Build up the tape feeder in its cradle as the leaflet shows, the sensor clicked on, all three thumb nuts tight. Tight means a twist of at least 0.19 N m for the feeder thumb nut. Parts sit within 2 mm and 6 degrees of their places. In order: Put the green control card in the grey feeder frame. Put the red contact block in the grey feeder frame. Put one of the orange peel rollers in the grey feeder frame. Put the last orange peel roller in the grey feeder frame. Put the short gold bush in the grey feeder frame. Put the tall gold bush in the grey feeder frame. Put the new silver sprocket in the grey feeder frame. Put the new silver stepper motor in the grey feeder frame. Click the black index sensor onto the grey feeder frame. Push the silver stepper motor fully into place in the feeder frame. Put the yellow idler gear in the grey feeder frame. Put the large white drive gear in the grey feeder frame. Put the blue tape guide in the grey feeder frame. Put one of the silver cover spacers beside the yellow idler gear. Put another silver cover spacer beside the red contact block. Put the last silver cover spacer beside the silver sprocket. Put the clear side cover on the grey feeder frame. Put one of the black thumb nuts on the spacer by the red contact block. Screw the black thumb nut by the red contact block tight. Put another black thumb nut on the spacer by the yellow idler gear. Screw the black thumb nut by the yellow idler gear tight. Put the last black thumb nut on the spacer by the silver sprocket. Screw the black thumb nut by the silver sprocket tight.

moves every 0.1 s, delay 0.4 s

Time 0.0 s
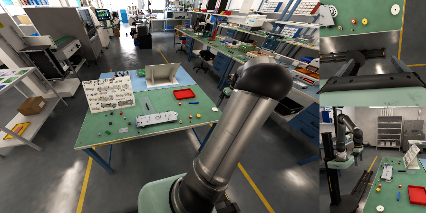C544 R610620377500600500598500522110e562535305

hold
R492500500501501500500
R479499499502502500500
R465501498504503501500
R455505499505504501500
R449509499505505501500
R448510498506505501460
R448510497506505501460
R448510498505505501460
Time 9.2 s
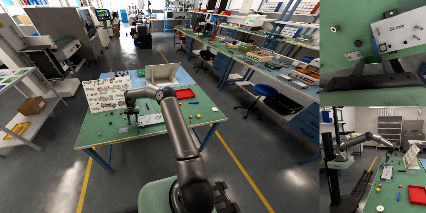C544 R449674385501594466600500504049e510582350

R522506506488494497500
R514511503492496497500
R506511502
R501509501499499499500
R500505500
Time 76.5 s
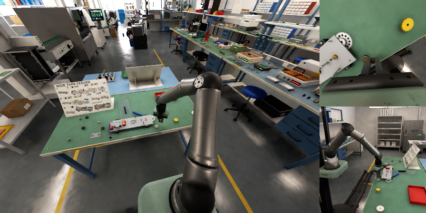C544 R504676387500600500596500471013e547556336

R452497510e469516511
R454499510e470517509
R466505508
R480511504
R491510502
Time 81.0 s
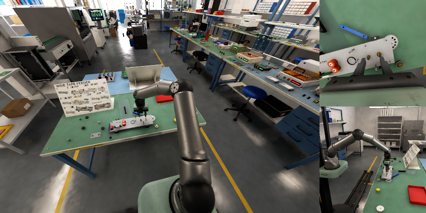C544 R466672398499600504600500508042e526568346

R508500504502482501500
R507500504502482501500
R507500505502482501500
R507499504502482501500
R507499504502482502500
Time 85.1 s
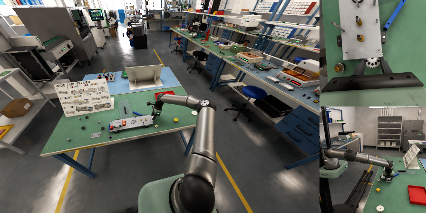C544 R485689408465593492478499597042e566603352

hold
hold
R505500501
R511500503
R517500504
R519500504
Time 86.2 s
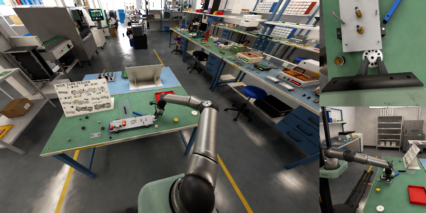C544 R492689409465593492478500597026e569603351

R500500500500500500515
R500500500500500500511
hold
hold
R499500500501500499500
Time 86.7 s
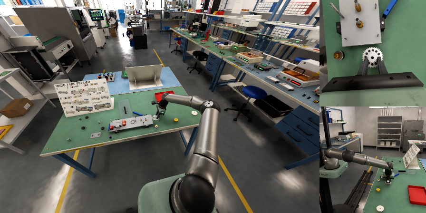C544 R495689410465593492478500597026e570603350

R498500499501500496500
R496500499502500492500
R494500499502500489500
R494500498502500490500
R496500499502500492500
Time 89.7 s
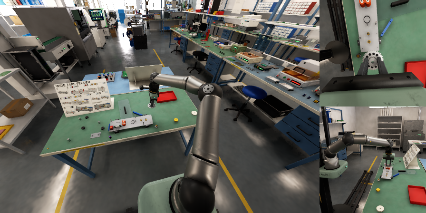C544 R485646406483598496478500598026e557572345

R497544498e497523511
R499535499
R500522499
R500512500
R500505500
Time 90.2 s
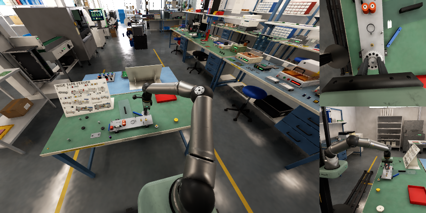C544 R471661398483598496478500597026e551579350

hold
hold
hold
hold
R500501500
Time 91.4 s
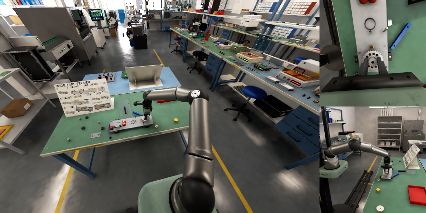C544 R471677398483598496478500597026e550586352

R500504500
R500508500
R500510500
R500508500
R500505500
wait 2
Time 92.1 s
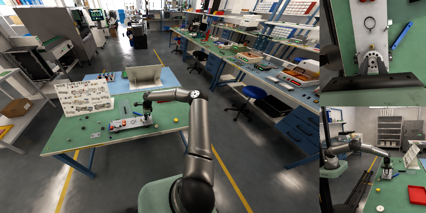C544 R471680398482598496478500597026e550587353

R501500500500500500515
R500500500500500500509
R500500500
hold
hold
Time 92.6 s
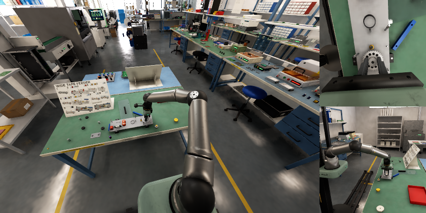C544 R471682398483598496478500597026e549588353

hold
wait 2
R501487500
R504475498500500499500e507487494
R518473489501500496500
R532478481501500493500
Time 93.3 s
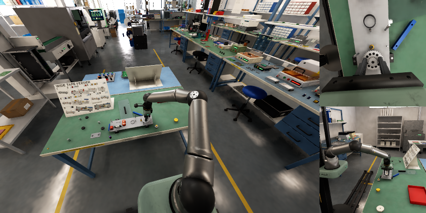C544 R471682398483598496478500597035e550588353

R541486476501500492500
R543495475502500491496
R535501480501500493500
R525504486500500495500e510491491
R514507493500500497500e505499497
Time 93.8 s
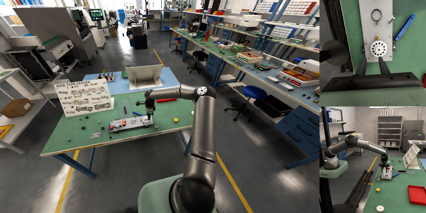C544 R481670392490599498478500598035e555578348

R504507498e501503501
R500505500
hold
hold
hold
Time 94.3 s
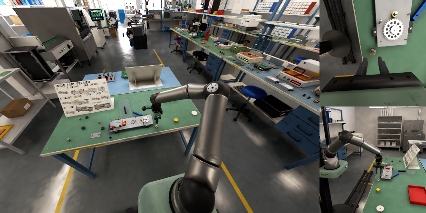C544 R495672384500600500478500598031e562568341

hold
R499513499
R499526499
R499530500
R500527500e497516510
R500520500e498513507
R500512500e498507504
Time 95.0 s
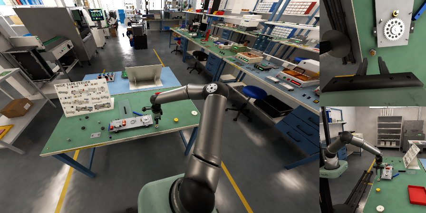C544 R495675384500600500478500598031e561570342

Re499503502
hold
hold
R500500500500500500469
hold
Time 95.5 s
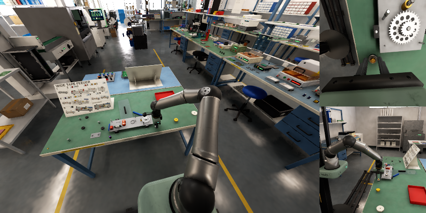C544 R495687384500600500478500598031e559577346

hold
hold
hold
hold
R500488500
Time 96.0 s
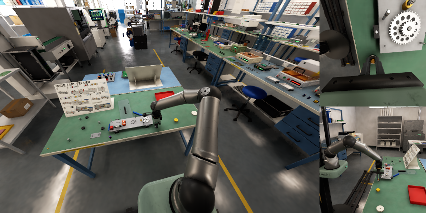C544 R495688384500600500478500598014e560577347

R498474501
R489465502
R478462504e489486495
R466467505e480493502
R458477506e472500508
R452487508e465506511
R451494508e462511512
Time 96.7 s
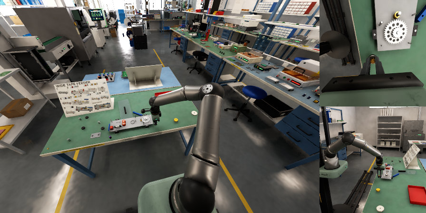C544 R492676384499600500478500598014e559572344

R451497509e461514511
R451501509e460516510
R451507508e459519509
R456513507e461521507
R471520505e473520505
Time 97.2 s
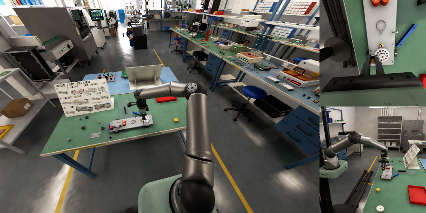C544 R467666388500600499478500598014e543573348

R487522502
R496516501
R499510500
R500504500
hold
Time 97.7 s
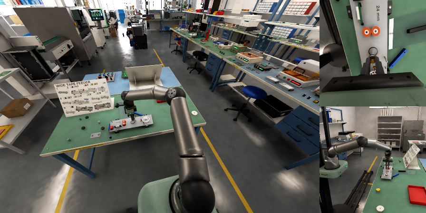C544 R445673392500600499478501598014e522584353

hold
R500500500
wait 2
R500502500
R500503500
R500504500
R500504500
R500503500
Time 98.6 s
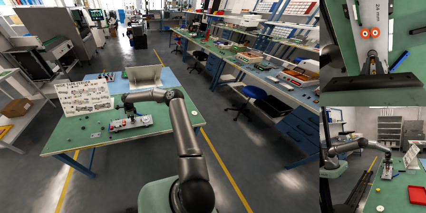C544 R445677392500600500478500598014e520586353

hold
hold
R500501500
R500502500
hold
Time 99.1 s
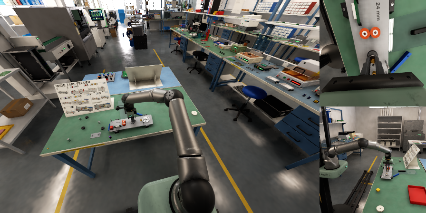C544 R445679392500600500478500598014e520587354

hold
hold
R500500500500500500514
R500500500500500500508
hold
hold
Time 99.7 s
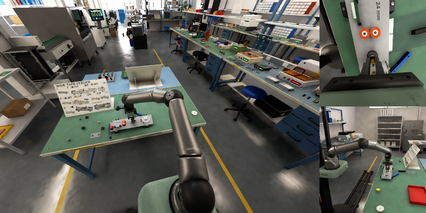C544 R445680392500600500478500598014e520588354

hold
hold
R495491496500501500500
R489482490500502500500
R478483480500504500500
R468489472500506500500e480494494
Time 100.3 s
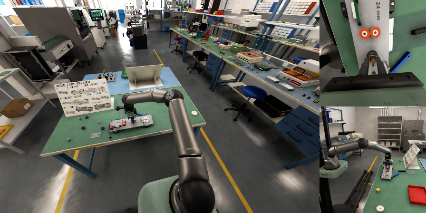C544 R445680392500600500478500598022e520588354

R463494468500507500500
R463497468500507500508
R462498468500507500500
R462498468500507500500
R463498468500507500500e470503490
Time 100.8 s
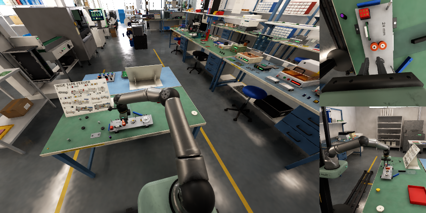C544 R433673382499600500485500599022e514583351

R465500469500507500500
R471504475500505500500
R480506483500503500500
R491507492500502500500
R497507497
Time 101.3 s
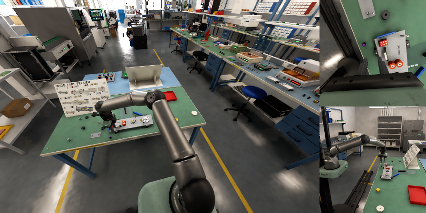C544 R412672364500600500499500600030e497583346

hold
hold
hold
hold
hold
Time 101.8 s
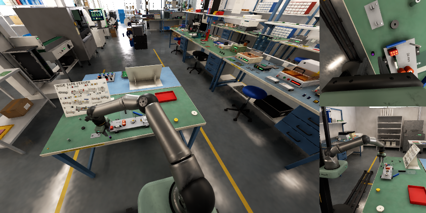C544 R405675357500600500504500600030e489585342

R500513501
R500526501
R500530500e496518504
R500527499
R500520500
R500512500
hold
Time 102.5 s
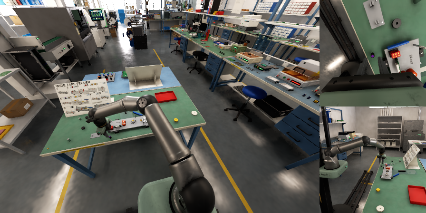C544 R405679358500600500504500600030e488588343

R500501500
R500500500500500500470
hold
hold
hold
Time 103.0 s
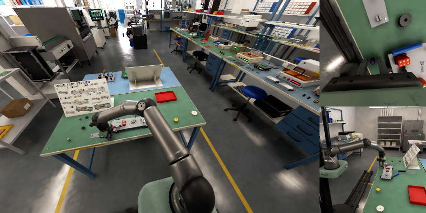C544 R405690358500600500504500600030e486594344

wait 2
R501486500
R504472502
R517465507
R529465512e532475507
R540472516
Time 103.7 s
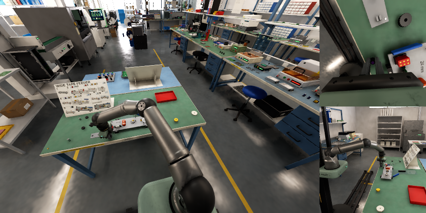C544 R405690358500600500504500600013e486594344

R546483519
R548491520
R550495521e542487506
R550497521e542491505
R550498521e541491502
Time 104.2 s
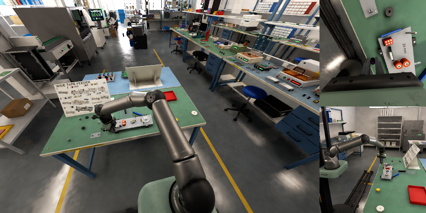C544 R417673363500600501504499600013e500581346

R549499520e539492500
R550499520e538494499
R550499521e538495498
R550501521
R549506520
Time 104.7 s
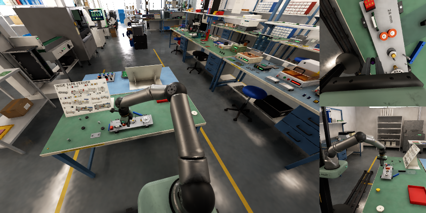C544 R445670374500600500504500600013e523573348

R546512519
R533519514
R517524508e511515505
R507519503
R502512500
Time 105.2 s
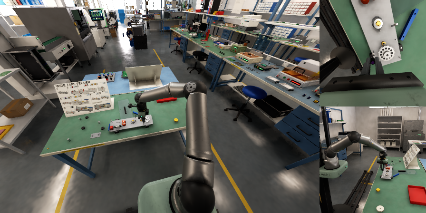C544 R473671386500600500504500600013e543571347

hold
hold
hold
R500500500
hold
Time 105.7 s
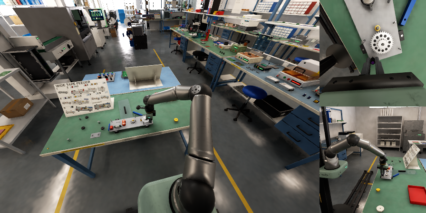C544 R483680390500600500504500600013e549576349

hold
R500502500
R500504500500500501500
R500504500
R501504500
hold
R500501500
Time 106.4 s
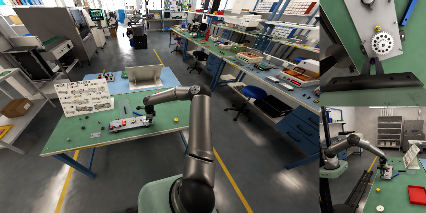C544 R482681390500600500504500600013e549576349

hold
hold
R500504500
R500507500
R500505500
hold
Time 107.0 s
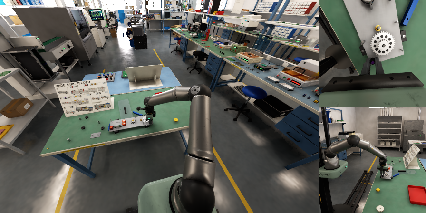C544 R483683390499600500504500600013e549577349

hold
R500501500
R500499500
hold
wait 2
R500499500500500500514
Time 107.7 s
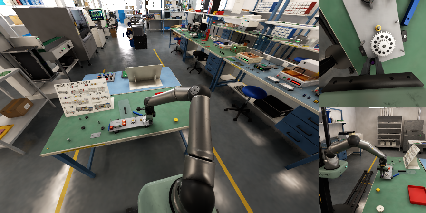C544 R482684390499600500504500600013e549578349

R500499500500500500508
hold
hold
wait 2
R500486500
R497472500
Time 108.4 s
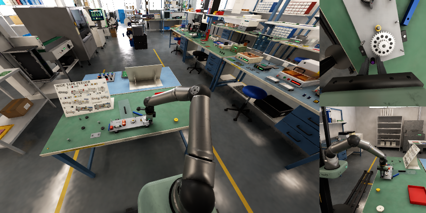C544 R482684390499600500504500600021e549577349

R486464500500497500500e495487495
R472464502500494500500e486492499
R459472503500492499500e473499503
R451482503500490499506e464507507
R447489503499490500500e461512508
R449493503500490500500e460514507
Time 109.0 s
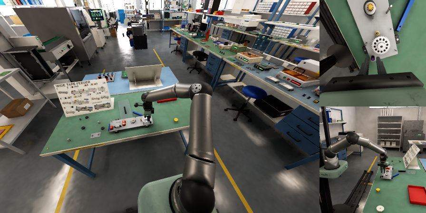C544 R478671390499600500500500600021e548573347

R457498502500491500500
R468503502500494500500
R483506502501497500500
R495507500
R500504500
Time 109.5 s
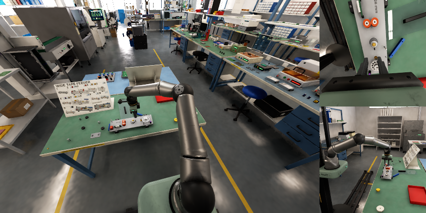C544 R451663391500600500482500598027e529576350

hold
hold
hold
hold
R501513500
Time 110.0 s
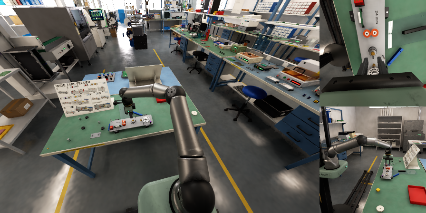C544 R445666392500600500478500598027e521580351

R501526500
R500531500
R500528500e498517506
R500520500
R500511500
hold
R500501500
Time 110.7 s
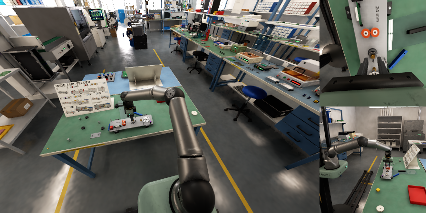C544 R445675392500600500478500598027e520585353

R500500500500500500473
R500500500
hold
hold
hold
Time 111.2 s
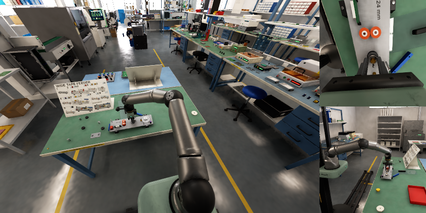C544 R445681392500600500478500598027e520588354

hold
R497499500
R495499499
R497501499
R500503500
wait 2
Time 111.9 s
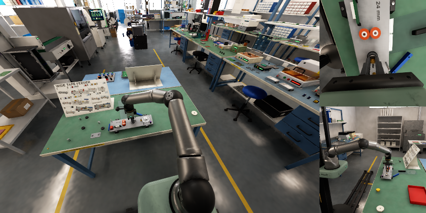C544 R444681392500600500478500598014e519589354

R501502499
R502501499
hold
R502501500
R502501501
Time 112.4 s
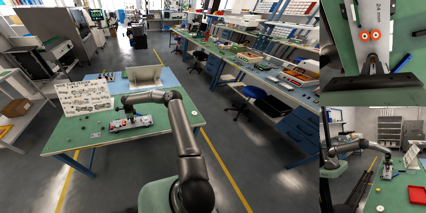C544 R443681392500600500478500598014e519589354

R501501501
R500501501
R499501501
hold
hold
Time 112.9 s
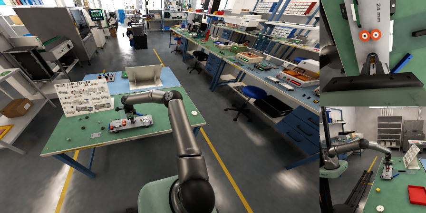C544 R443681392499600500478500598014e519589354

hold
R500501500
R500501499
R501501499
R501501498
R502501499
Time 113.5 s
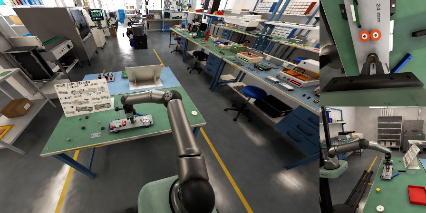C544 R443681392500600500478500598014e518589354

hold
hold
R503501500
R503501501
R502501501
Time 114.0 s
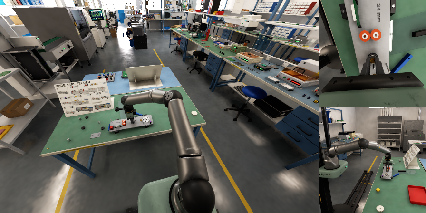C544 R443681392499600501478499598014e519588354

R501501502
R500501502
R499501502
R499501501
R499501500
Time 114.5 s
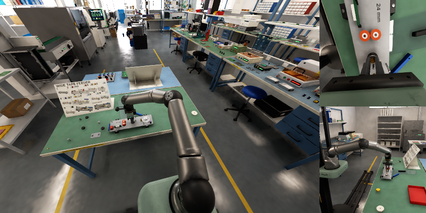C544 R444681392499600500478500598014e519589354

R499501500
hold
hold
R499501499
R500501498
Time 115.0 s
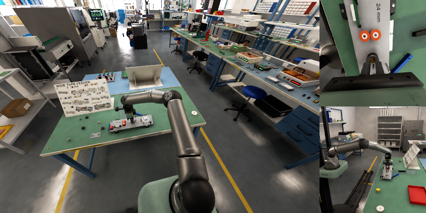C544 R443681392500600500478500598014e518589354

R501500498
R502499498
R503500499
R503500499
R503500500
